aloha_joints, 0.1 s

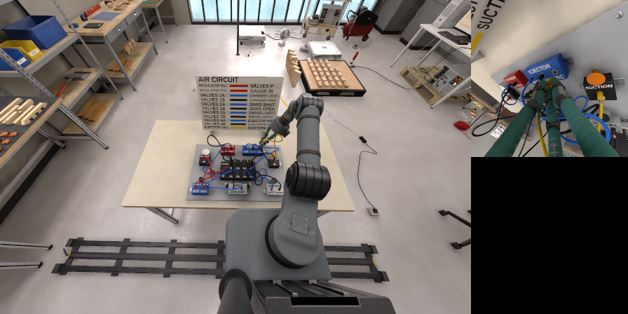R joints 18 -6 76 62 11 70 115, 635 -8 98, -11 48 -87, 21 -85 -49, 15. Torso joints 923. Base. Head 0 57. Camera 10 168 911, 54 0 -84, 0 -100 0
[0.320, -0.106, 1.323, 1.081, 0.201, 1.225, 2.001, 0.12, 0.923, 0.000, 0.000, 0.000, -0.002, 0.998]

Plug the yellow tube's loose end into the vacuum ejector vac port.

[0.289, -0.119, 1.244, 1.224, 0.210, 1.054, 2.094, 0.00, 0.923, 0.000, 0.000, 0.000, -0.002, 0.998]
